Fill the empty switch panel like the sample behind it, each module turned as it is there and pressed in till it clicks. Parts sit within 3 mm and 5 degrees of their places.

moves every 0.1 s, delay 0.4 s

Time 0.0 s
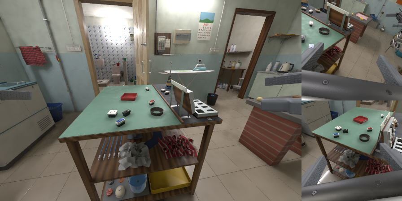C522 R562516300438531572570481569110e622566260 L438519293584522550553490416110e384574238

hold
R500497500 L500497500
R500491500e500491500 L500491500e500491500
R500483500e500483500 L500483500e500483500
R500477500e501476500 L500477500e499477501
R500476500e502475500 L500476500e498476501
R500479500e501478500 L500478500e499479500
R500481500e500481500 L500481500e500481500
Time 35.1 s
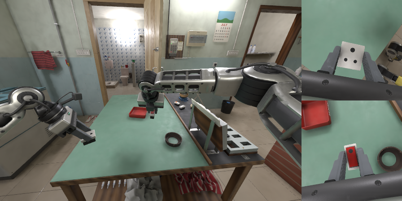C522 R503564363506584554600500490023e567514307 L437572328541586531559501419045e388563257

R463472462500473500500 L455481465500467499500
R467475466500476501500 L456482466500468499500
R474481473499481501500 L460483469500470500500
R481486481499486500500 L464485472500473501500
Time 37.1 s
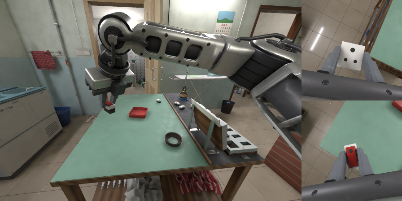C522 R466536326461585536568500574023e558504304 L388551290482585550594500533045e378522195

L501500501 B493500461
B492501455
B491501450
B490500445
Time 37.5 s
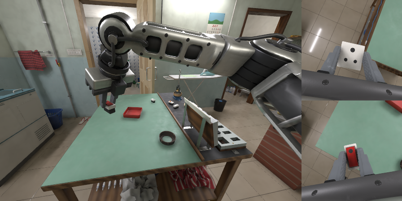C522 R466536326461585536568500574023e558504304 L388551290482585550594500533045e378522195

R501500500500501500500 B490500441
B489501436
B488501432
L500499500 B487501428
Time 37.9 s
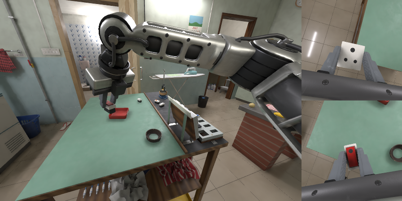C522 R466536326461585536568500574023e558504304 L388551290482585550594500533045e378522196

L501499501 B487501426
B486501423
B486501421
B486501418
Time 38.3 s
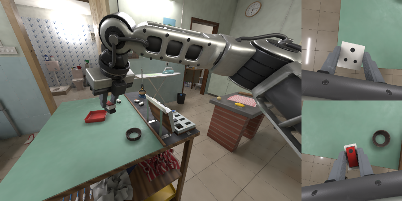C522 R466536326462585536568500573023e558504304 L388551290482585550594500533045e378522196

B486501417
B485501417
B485501416
R500499500 B485501416
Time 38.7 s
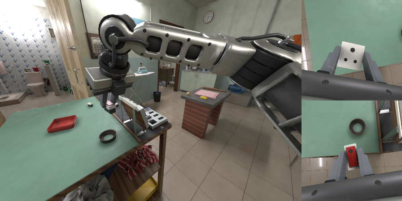C522 R466536326461585536568500573023e558504304 L388551291482585550594500533045e378522196

B485501417
B485501418
B486501420
B486501422
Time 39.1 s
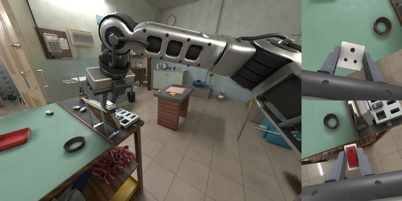C522 R466536326461585536568500573023e558504304 L388551291482585550594500533045e378522196

B487501424
B487501427
B488501430
B488501434
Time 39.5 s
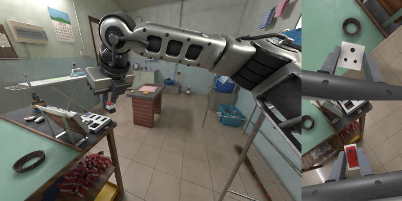C522 R466536327461585536568500573023e558504304 L388551291482585550594500533045e378522196

B489501439
B490501443
L499500499 B491500448
B492500453
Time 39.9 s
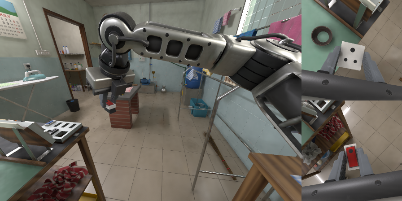C522 R466536327461585536568500573023e558504304 L388551291482585550594500533045e378522196

B493500459
R499500500 B493500464
B494500470
B496500476
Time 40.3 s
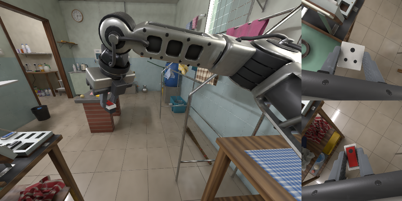C522 R466536327461585536568500573023e558504304 L388551291482585550594500533045e378522196

B497500482
R499501500500499500500 L499500499 B498500489
R499500499 B499500495
hold
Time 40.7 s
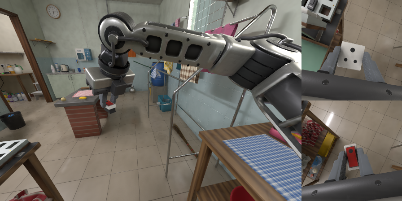C522 R466536327461585536568500573023e559504303 L388551290482585550594500533045e378522197

hold
hold
hold
B501500500
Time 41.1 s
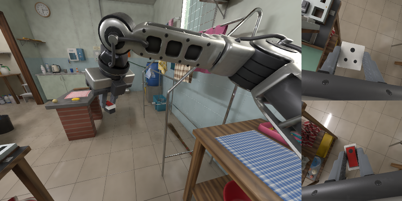C522 R466536326461585536568500574023e558504304 L387551290482585550594500533045e378522195

B505500502
B509500504
B513500505
B517500506
B521500508
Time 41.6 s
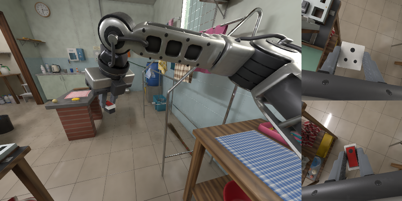C522 R466536326461585536568500574023e558504304 L387551290482585550594500533045e378522195

B525500509
B528500511
B532501512
B536501514
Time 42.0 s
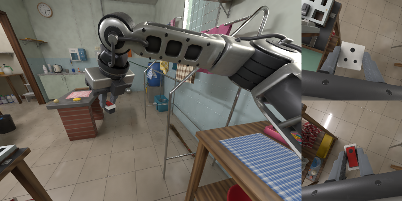C522 R466536326461585536568500574023e557504305 L387551290482585550594500533045e378522196

B539501515
B542500516
B546500517
B549501519
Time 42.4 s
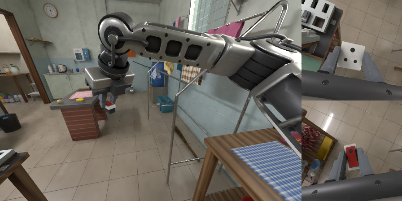C522 R466536326461585536568500574023e557504306 L387551290482585550594500533045e378522196

B552501520
B555501521
R500500500 L500500500 B557501522
B560501523
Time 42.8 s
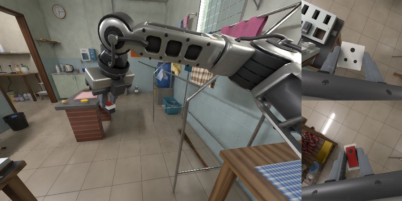C522 R466536326461585536568500574023e557504304 L387551290482584550594500533045e378522195

B562502523
L500500500 B564502524
B566502525
B568501526
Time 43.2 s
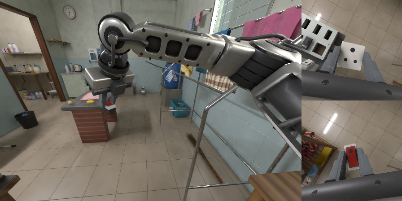C522 R466536326461585536568500574023e557504304 L387551290482585550594500533045e378522195

B570501527
B571502527
B572502528
B573502528
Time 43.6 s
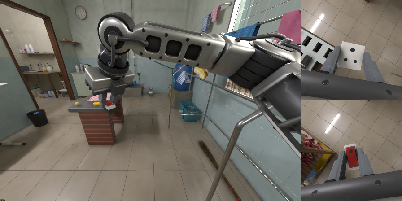C522 R466536326461585536568500574023e557504304 L387551290482585550594500533045e378522195

B574502528
B575502528
B575502529
B575502529
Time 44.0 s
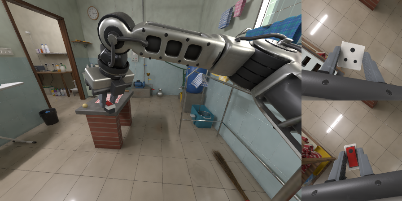C522 R466536326461585536568500574023e556504308 L387551290482585550594500533045e378522197

B575502528
B574502528
B574502528
B573502528
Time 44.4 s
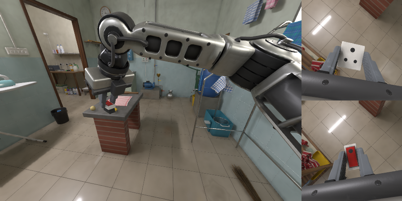C522 R466536326461585536568500574023e557504304 L387551290482585550594500533045e378522195

B572502528
B571502527
B570501527
B568501526
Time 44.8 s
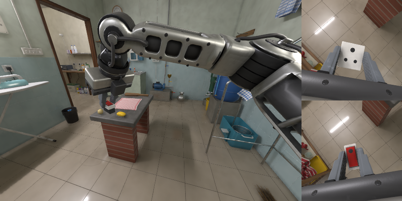C522 R466536326461585536568500574023e557504304 L387551290482585550594500533045e378522195

B566502525
B565502524
B563501524
B560501523
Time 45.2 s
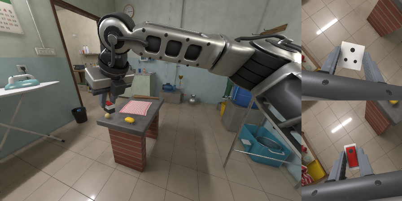C522 R466536326461585536568500574023e558504304 L387551290482585550594500533045e378522195

B557501522
B555501521
B552501520
R500500500 B549501519
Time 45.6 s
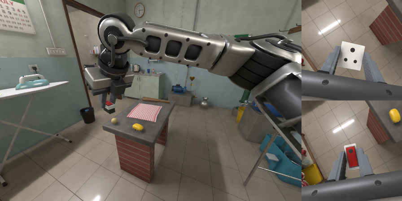C522 R466536326461585536568500574023e556504308 L387551290482585550594500533045e378522197

L500500500 B546501518
B543501516
B539500515
B535500514
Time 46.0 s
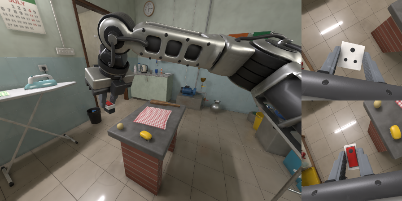C523 R466536326461585536568500574023e557504303 L387551290482585550594500533045e378522195

B532500512
B529501510
B525501509
B521500508
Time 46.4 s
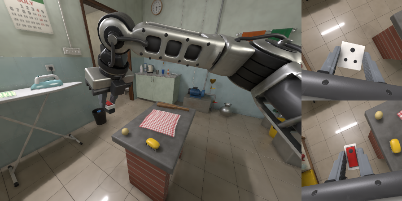C523 R466536326461585536568500574023e558504303 L387551290482585550594500533045e378522195

B517500507
B513500505
B509500504
B505500502
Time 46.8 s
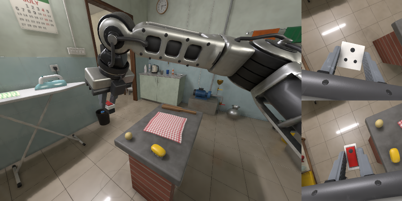C523 R466536326461585536568500574023e558504303 L387551290482585550594500533045e378522195

B502500502
B500500506
B500500513
B500500521
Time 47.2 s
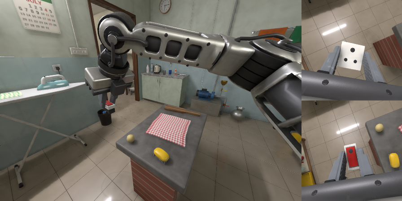C523 R466536326461585536568500574023e558504304 L387551290482585550594500533045e378522195

B500500529
L500500499 B500500536
B500500543
B500500550
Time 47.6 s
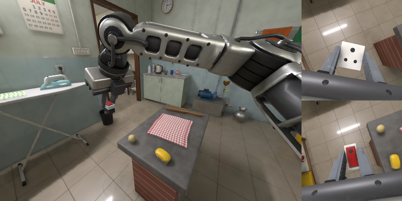C522 R466536326461585536568500574023e557504304 L387551290482585550594500533045e378522195

R499500500 L499500499 B500500556
B500500562
B500500567
B500500571
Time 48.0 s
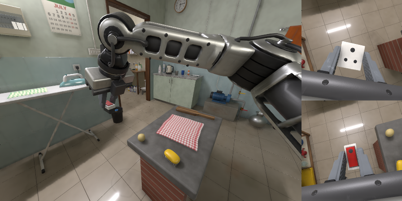C522 R466536326461585536568500574023e557504304 L387551290482585550594500533045e378522195

B500500574
B500500577
B500500580
R500500499 B500500582
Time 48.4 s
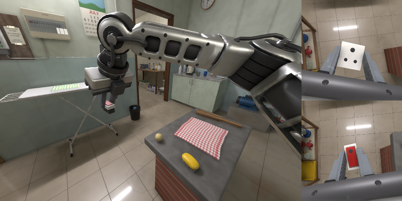C522 R465536326461585536568500574023e557504304 L387551290482584551594500533045e378521194

B500500582
B500500582
R500499500 B500500581
B500500580
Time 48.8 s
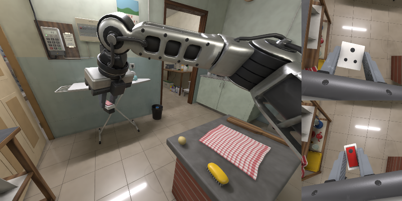C522 R465536326461585536568500574023e554504305 L387551290482585551594500533045e379521190

B500500577
B500500574
B500500571
B500500566
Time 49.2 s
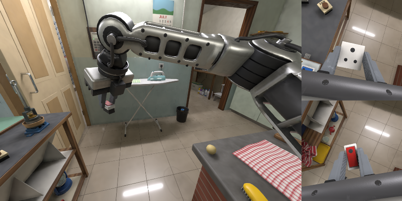C522 R465536326461585536568500574023e557504304 L387551290482585551594500533045e379521194

B500500561
B500500556
B500500550
R501500500 B500500543
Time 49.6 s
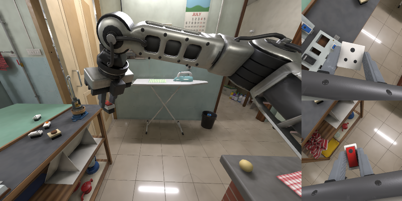C522 R465536326461585536568500574023e557504304 L387551290482585551594500533045e379521194

B500500536
B500500528
L501500501 B500500521
B500500513
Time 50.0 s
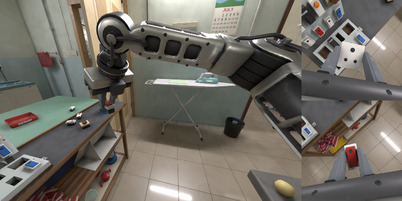C522 R465536326461585536568500574023e557504304 L387551290482584551594500533045e379521194

R501500501 B500500506
hold
hold
hold
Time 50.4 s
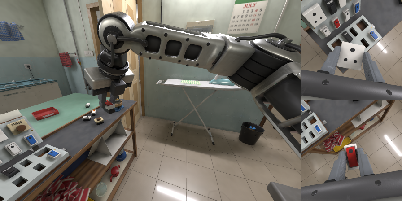C522 R466536326461585536568500574023e557504304 L387551290482585550594500533045e379522194

hold
L494504502500494500500
L487509504500487500500
L479514503499480499500
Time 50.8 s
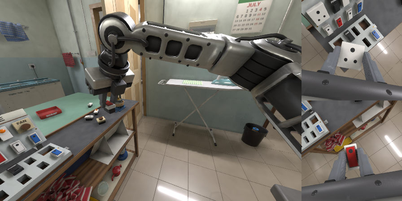C522 R466536326461585536568500574023e558504304 L387551290482585550594500533045e378522195

L474517501499475499500
L479516502499478500500
L488514503499483500500
L492513503500485500500
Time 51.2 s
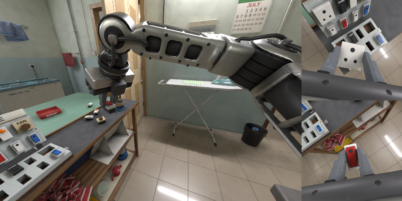C522 R466536326461585536568500574023e558504304 L384554291476585547589500545045e378522196

L492512503500485500500e492548525
L493517504500482499500e495570541
L497525507499476499500e500560543
L501528510499476500500e504532538
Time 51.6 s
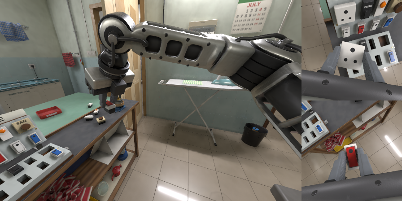C522 R466536326461585536568500574023e558504304 L376561292464586537571500570045e375527203

L502529508499483500500e503512521
L501529505500490500500e501503506
L501525502501495500500e500500498
L501517500
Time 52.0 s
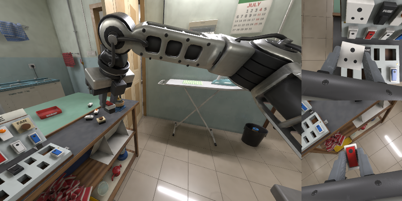C522 R466536326461585536568500574023e558504304 L374569295456586524546500589045e373549218

L500508500
hold
hold
L500504500
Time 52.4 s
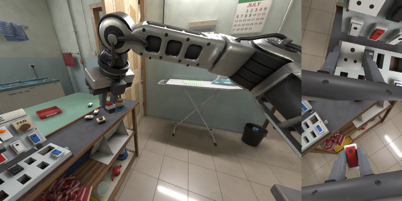C522 R466536326461585536568500574023e558504304 L374581296452586517533500594045e374553223

L499508500499500499500
L499510500
L500509500
L500507500
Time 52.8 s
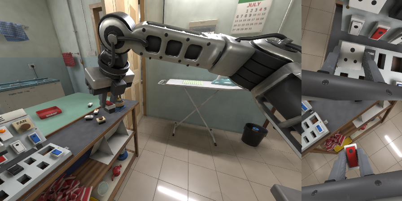C522 R466536326461585536568500574023e558504304 L374582297453586517533500594045e374553222

L500506500
L500506500
L500506500
L501506500
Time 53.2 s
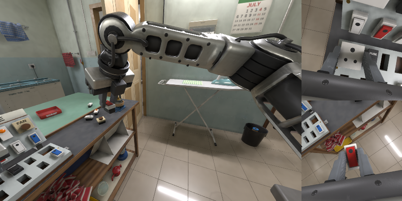C522 R466536326461585536568500574023e558504304 L374586296453587516533500594045e374553222

L501507500
hold
hold
hold
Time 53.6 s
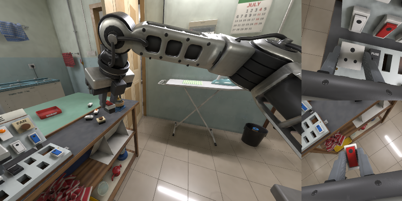C522 R466536326461585536568500574023e558504304 L374589297453587516533500594045e374554221

L500505500
L500511500
L500514499
L501516499
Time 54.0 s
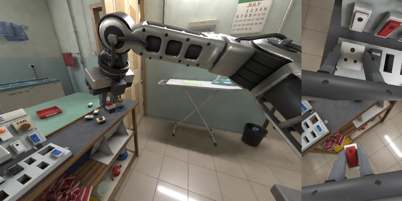C522 R466536326461585536568500574023e558504304 L374591297453587516533500594045e374554221

L501517499
hold
hold
L501509499
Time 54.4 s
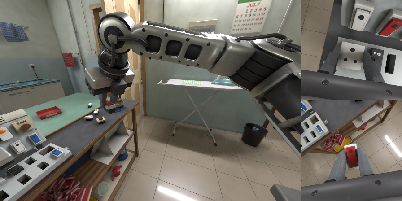C522 R466536326461585536568500574023e557504304 L373593297452586518533499594045e373554221

L501502499
L501500499
L501498499
hold
hold
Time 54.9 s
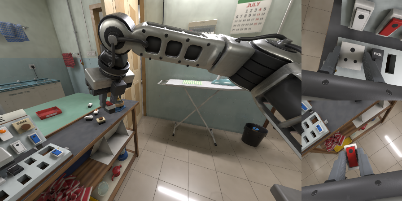C522 R466536326461585536568500574023e557504304 L373593297452586518533499594045e373554221

L501498499499500499510
hold
hold
hold
R500506500 L500494500
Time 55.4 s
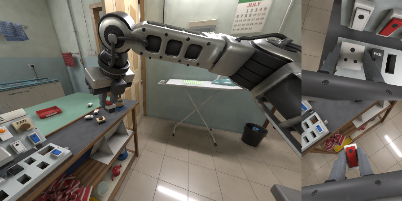C522 R466536326461585536568500574023e558504304 L374593297452586517533500594045e374554220

R501517500 L500483500
R501531500 L499471504
R500545499 L498461510500498500500e502500522
R500546499 L497460514500496500500e503499529
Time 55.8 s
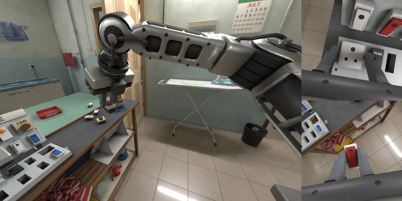C522 R466536326461585536568500574023e558504304 L374592296453587517533500594055e374554221

R501536499 L496464517500496500500e504494532
R501527499 L496469518500495500500e502481527
R501523500 L496470517500495501500e501470522
R501518500 L493466508500495501500e499464511
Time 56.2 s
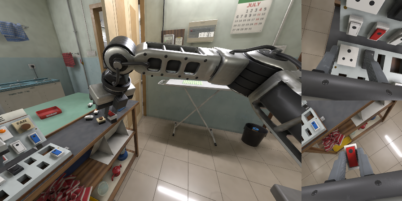C522 R466549326461585536568500574023e559509306 L373580298453587516532500595055e374554225

R500513499e500503501 L491463499501495500500e499462500
R500510499e499504501 L488462494501494500500e498463495
R500506500 L477461491500493501500e501466494
L465460490500491501500e502470493
